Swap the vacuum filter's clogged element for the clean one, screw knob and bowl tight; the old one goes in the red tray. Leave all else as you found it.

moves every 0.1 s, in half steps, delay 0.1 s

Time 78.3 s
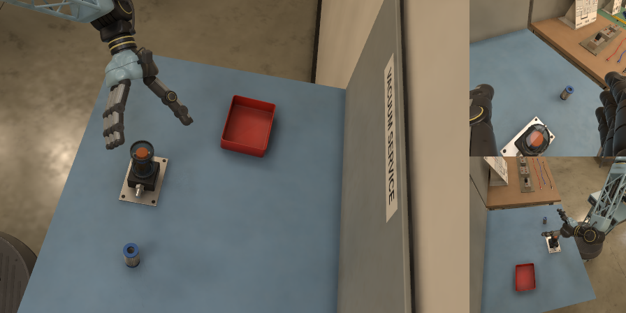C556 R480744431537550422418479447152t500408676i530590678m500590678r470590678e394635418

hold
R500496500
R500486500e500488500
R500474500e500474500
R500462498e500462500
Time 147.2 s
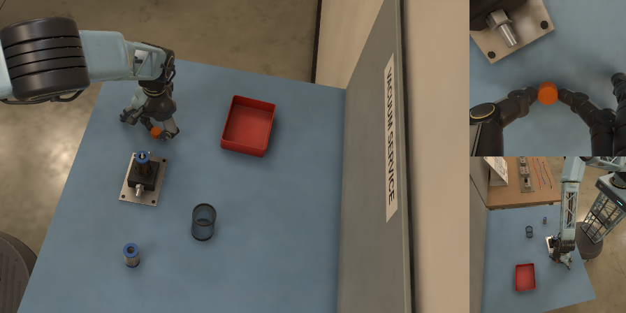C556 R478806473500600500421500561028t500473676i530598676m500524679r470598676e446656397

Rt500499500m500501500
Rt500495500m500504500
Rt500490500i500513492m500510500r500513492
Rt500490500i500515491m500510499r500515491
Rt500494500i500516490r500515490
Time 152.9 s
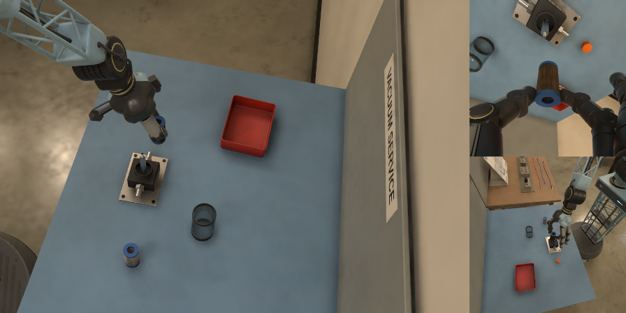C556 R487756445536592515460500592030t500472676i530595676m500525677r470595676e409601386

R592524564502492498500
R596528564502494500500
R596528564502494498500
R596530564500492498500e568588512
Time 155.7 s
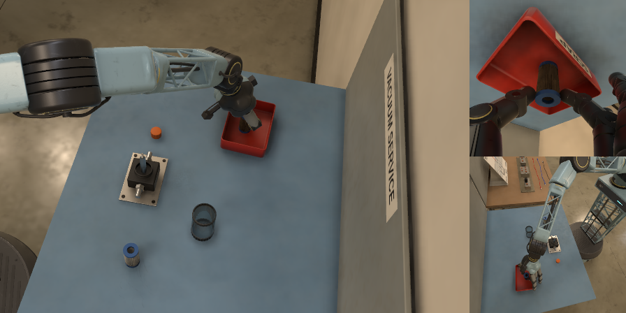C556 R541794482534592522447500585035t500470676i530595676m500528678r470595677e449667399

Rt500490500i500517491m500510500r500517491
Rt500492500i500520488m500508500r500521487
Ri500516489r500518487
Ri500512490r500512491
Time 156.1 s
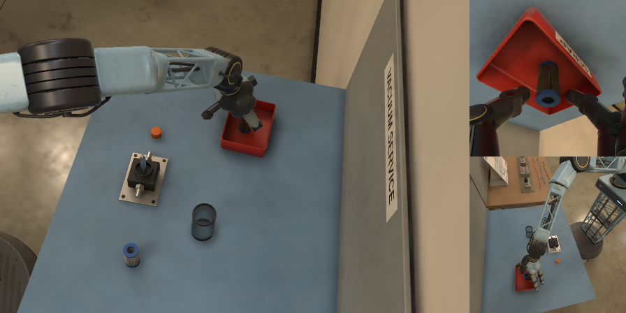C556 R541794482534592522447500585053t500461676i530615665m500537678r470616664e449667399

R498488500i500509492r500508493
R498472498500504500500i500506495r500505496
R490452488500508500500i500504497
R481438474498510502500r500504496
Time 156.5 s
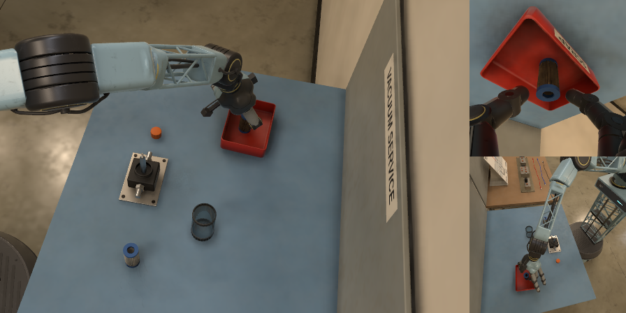C556 R540789481535592521449500586054t500460676i530624657m500537678r470623659e448662398

R467444449498510502500r500502498
R454460429500512502500e473422457
R444472415500512502500r500503497
R438478408500512502500
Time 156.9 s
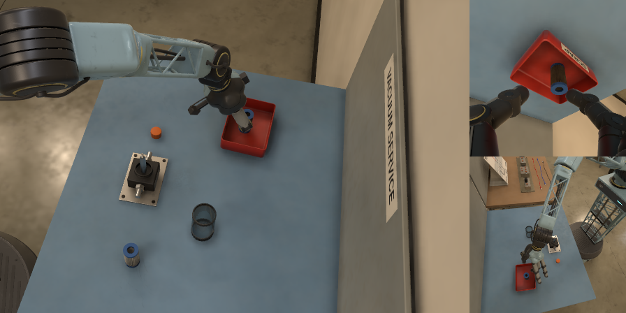C556 R531779467536592517457500590054t500460676i530625657m500537678r470622659e441644391

R434480404498512502500
R432482400498512504500
R434482400498512504500
R434484402498512502500e455434471
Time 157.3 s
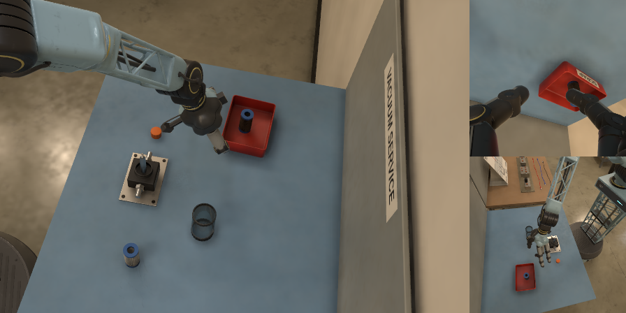C556 R516775445537592514466500594054t500460676i530625657m500537678r470622659e431626386

R434482402500512502500e451436475
R432482398500512502500e448438483
R432482400498512502500
R434484404498512502500
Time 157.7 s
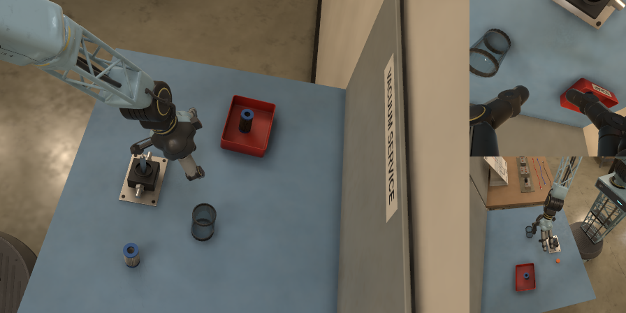C556 R502771424538592511474500597054t500460676i530625657m500537678r470622659e420612383

R436486406498512502500
R438486408498512502500
R446488423498510502500
R459494443498508502500
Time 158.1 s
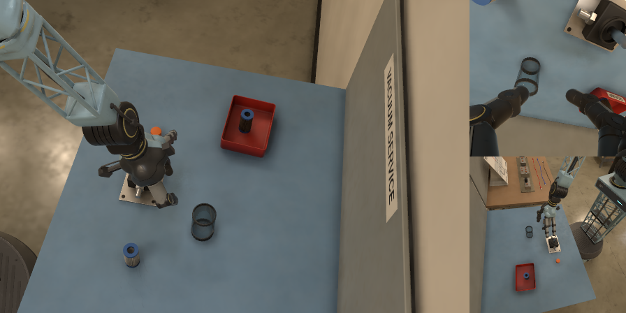C556 R489767404538592507482499598054t500460676i530625657m500537678r470622659e409601389

R469496453498506500500e481484540
R469498455498506500500e483488528
R465496449498508500500e483488524
R458500437500510500500e485492528
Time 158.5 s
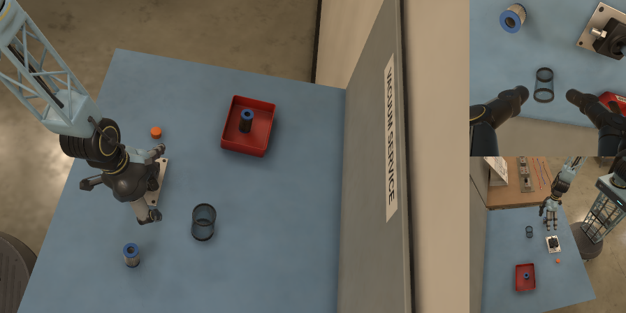C556 R482766394538592505487500599054t500460676i530625657m500537678r470622659e405598396

R456510433500512500500e497500534
R461526441498512500500e513514538
R469540453498512500500e531530547
R477556467500512500500e545548557
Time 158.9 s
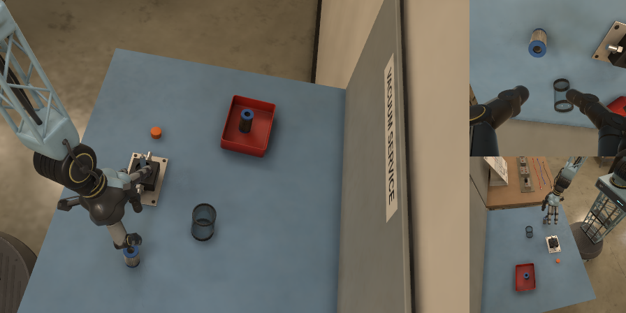C556 R473771381539592502496499600054t500460676i530625657m500537678r470622659e407601403

R487560478498512500500e549556557
R492550490498508500500
R498532496498504498500
R498514498
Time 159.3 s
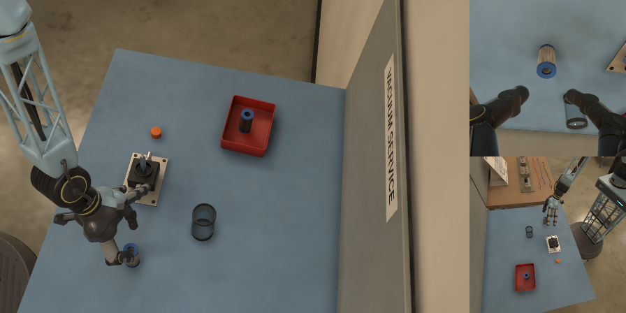C556 R471781378539592500502500600054t500460676i530625657m500537678r470622659e415609410

hold
hold
hold
R500516500
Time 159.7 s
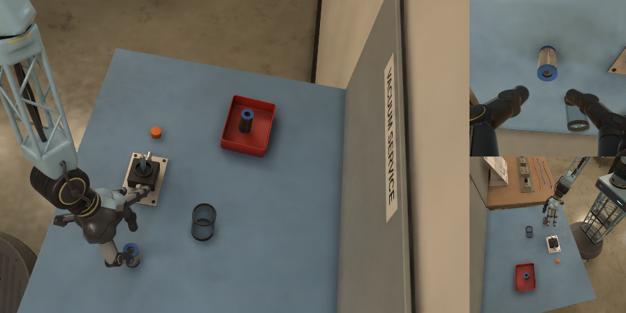C556 R471782378540592499502500600054t500460676i530625657m500537678r470622659e416611413

R498534498
R498550498
R498556498t500502500m500499500r500502498
R500544500500500500500t500501500m500500501
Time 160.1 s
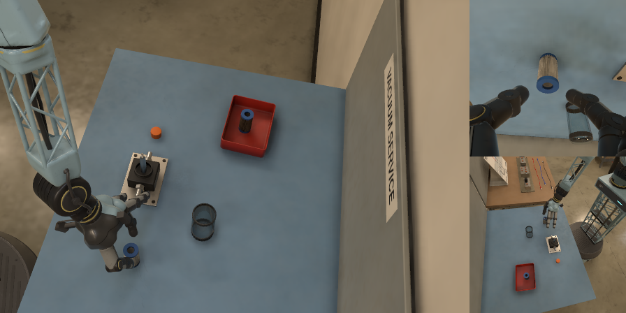C556 R471792377539592499502500600054t500460676i530625657m500537678r470622659e423621417

R500526500t500504499i500498501m500495499r500501499
Rt500501500i500499500m500499500r500503497
Ri500501499
Rt500505499i500499501m500493499r500502498
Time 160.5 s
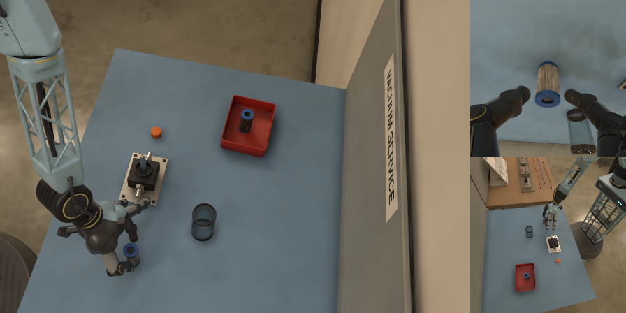C556 R471795378539592499502500600050t500462676i530624657m500535678r470621660e426624419

Rt500501500i500501500m500499500r500504497
Rt500501500m500498500
Rt500500501
Rt500504501m500496501
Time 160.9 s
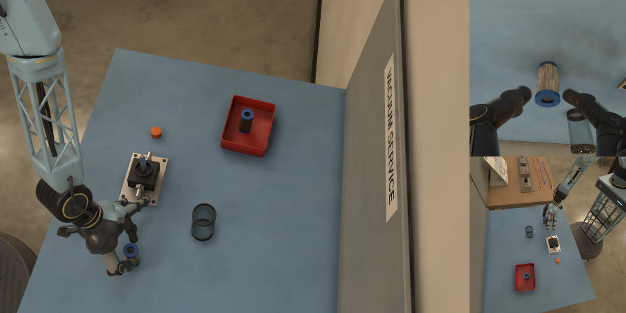C556 R471795378540592499502500600045t500464676i530625657m500533678r470624658e426624419

Rt500507500m500493500
Rt500510500m500490500
Rt500505500m500495500
Rt500501500m500499500
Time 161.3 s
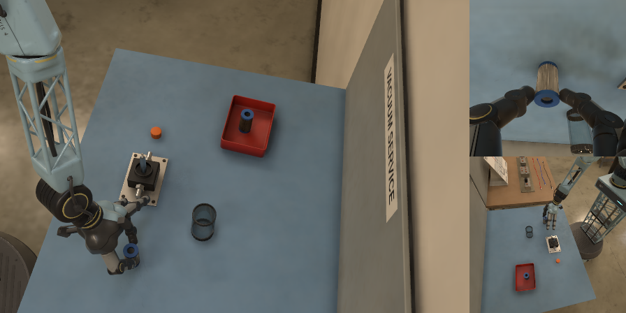C556 R471795377540592499502500600032t500471676i530625657m500526678r470625657e426624419

Rt500504498i500499501m500492497r500498502
Rt500509497i500495504m500484495r500493506
Rt500514496i500491507m500479493
R500498500t500513496i500492506r500492506
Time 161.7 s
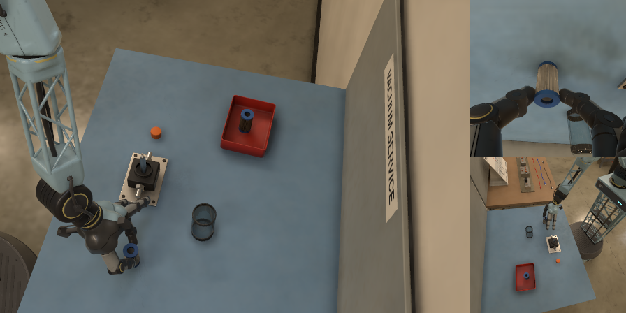C556 R471795377539592499502500600030t500471676i530619661m500524678r470619662e426624419

R500486504t500514496i500492506r500492506
R500470510500496500500i500492505m500480493r500492506
R499448530500492500500i500492505r500492505
R501432550500490502500i500492505r500492505
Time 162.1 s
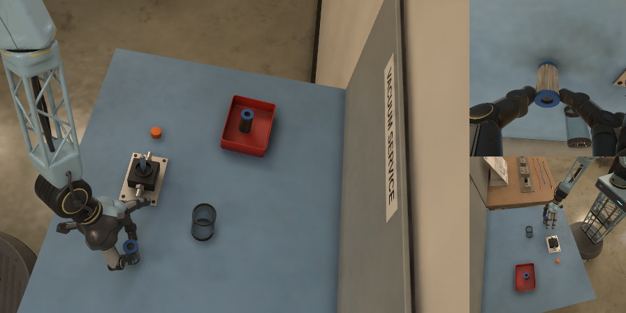C556 R471789381540592500499500600029t500472676i530609668m500524678r470610668e421618418

R502426570500488502500i500492505r500492505
R502428580500488500500i500492505r500492505
R504430588502488500500i500491504r500493504
R504430592502490502500
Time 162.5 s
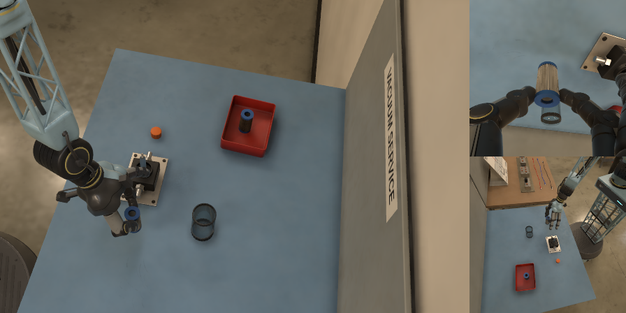C556 R471773398539592504491500600029t500472676i530600674m500524678r470601674e405602416

R504432590500490502500i500495502
R502434588500488500500
R502440588502488500500
R504444584502488500500
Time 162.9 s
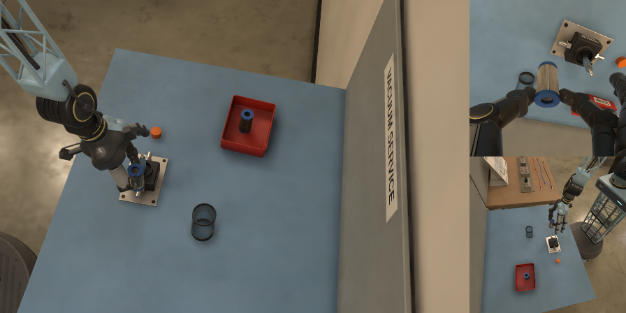C556 R472759418538592506483500598029t500472676i530595676m500524678r470599675e393592409

R504458574500488500500
R502476568502488500500
R501502556502488500500
R501522538502488500500
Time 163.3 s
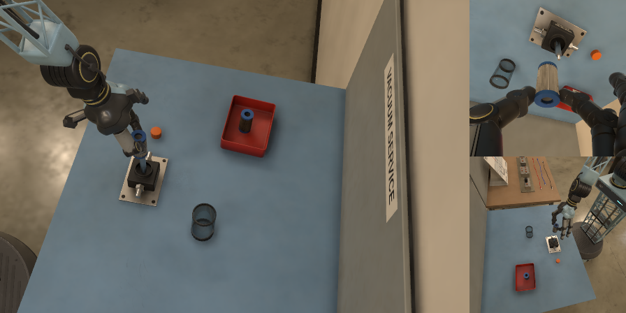C556 R473753432538592510474501597029t500472676i530595676m500524678r470599675e391590404

R499530524502492500500
R500526510502496500500
R500516502500496500500
hold
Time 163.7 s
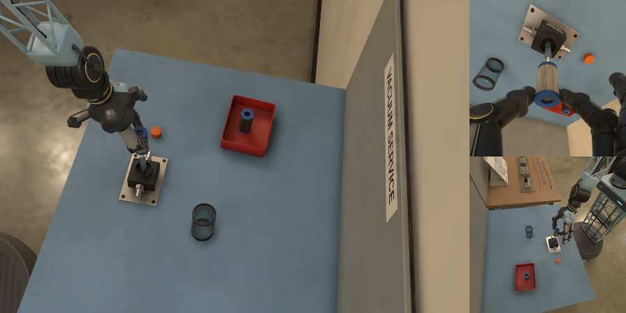C556 R472758435537592512470500595029t500472676i530595676m500524678r470599675e394592410

hold
hold
R498506500
R498514500
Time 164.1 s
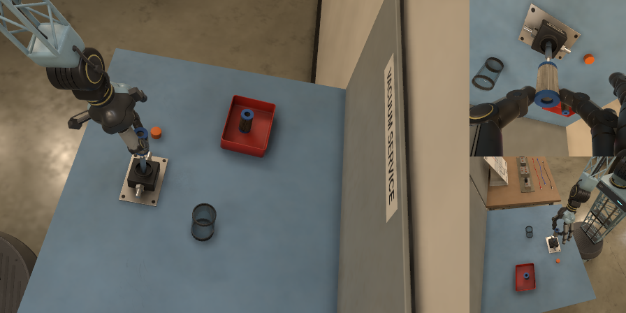C556 R473759435537592512469500595029t500472676i530595676m500524678r470599675e394593412

R498524502
R500530502
R500534500e513524552
R500538500e515528552
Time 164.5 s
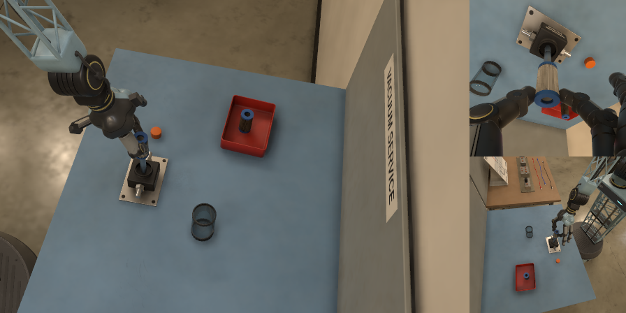C556 R472765436537592512469500595029t500472676i530595676m500524678r470599675e397597421

R500544498e519534560
R500552500e522542565
R500554500e524546563
R500552500e523548557
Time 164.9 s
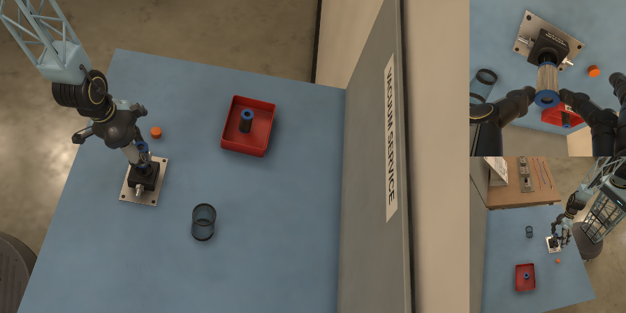C556 R472776436537592512469500595029t500472676i530595676m500524678r470599675e402606433

R500542498e517540544
R500532500e513530530
R500520500
R500512500
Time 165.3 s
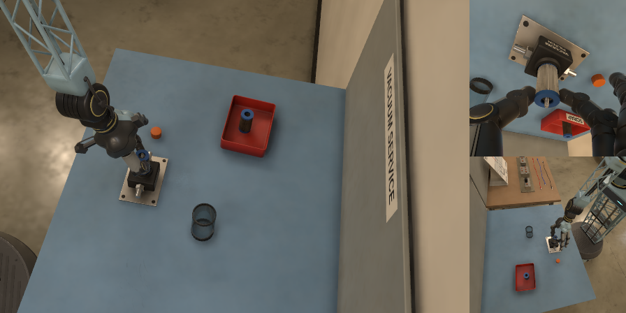C556 R473784436537592512469500595029t500472676i530595676m500524678r470599675e405612440

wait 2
R500502500t500507498m500490497r500499500
R498500500t500499500m500499500r500501500
Rm500501500r500501500
R500500500
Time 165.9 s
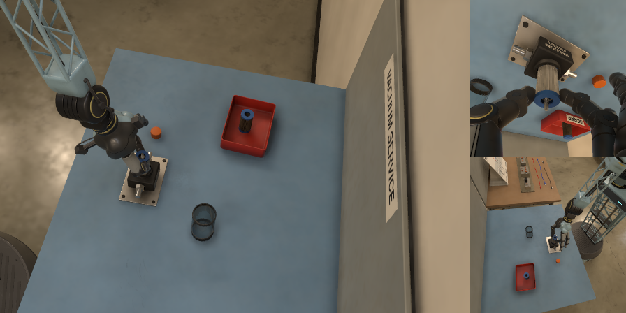C556 R472784436537592512469500595032t500470676i530595676m500526678r470600675e405613440

Rt500499500m500501500r500499500
hold
Rt500495500i500502499m500505500r500501499
Rt500490500i500514492m500510500r500514492
Rt500490500i500520489m500510500r500516490
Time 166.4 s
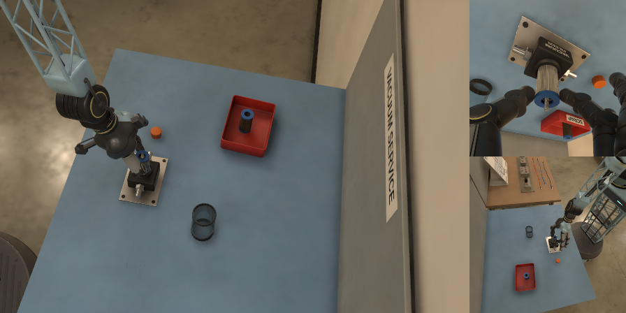C556 R473784436537592512469500595038t500468676i530596675m500529678r470599674e405613440

Rt500494500i500518489r500515490
Rt500501500i500513491m500499500r500512491
R500488500500498502500i500511492m500498500r500511492
R500474500496494504500i500508494
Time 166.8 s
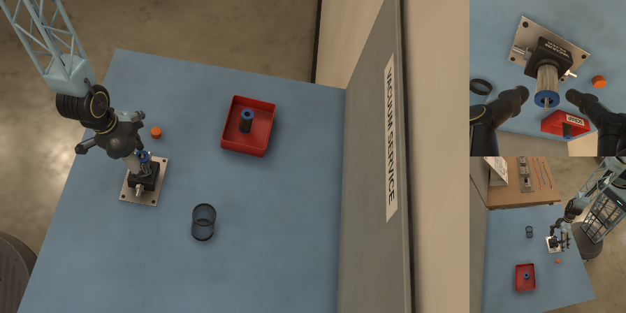C556 R473784436537592512469500595053t500461676i530616664m500537678r470617664e405613440

R500468500496492504500i500505496r500504496
R500470502496492506500e497470442
R500472504496492506500i500502498r500503497e504472428
R502472504496492504500
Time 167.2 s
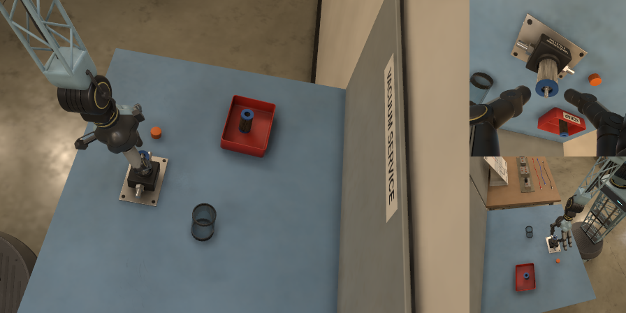C556 R472778436534593511464502593048t500463676i530623659m500535678r470621660e404607431

R502480504496492504500
R504484508496494506500
R504484508496494506500i500503497
R504482506498492504500
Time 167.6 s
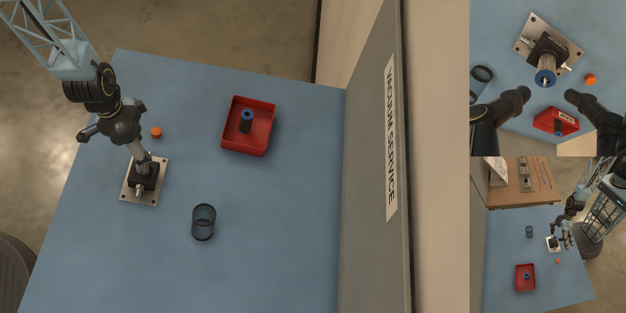C556 R473773438530595509459504591048t500463676i530623659m500535678r470622659e408602409

R502482508498492504500
R503488524496490506500e519510440
R507492540494484510500e531522447
R508510560492478514500e549544465
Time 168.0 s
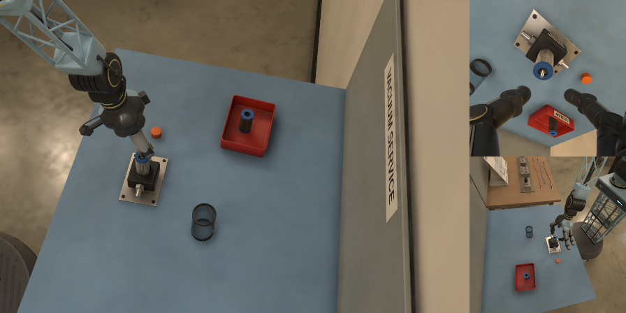C556 R473770441526596508452506587048t500463676i530622659m500535678r470622659e412604396

R512530582492476516500
R516552594492474516500
R516562598492474516500
R514572586492474516500
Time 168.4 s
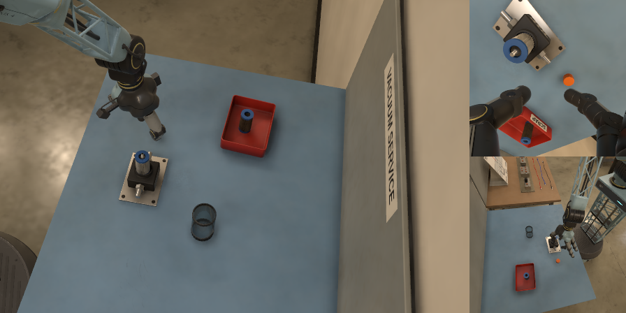C556 R476777459513599504435505576048t500463676i530622659m500535678r470622659e427621398

R510578570494474516500
R507568544496478514500
R503548522498484508500
R502526510500492502500
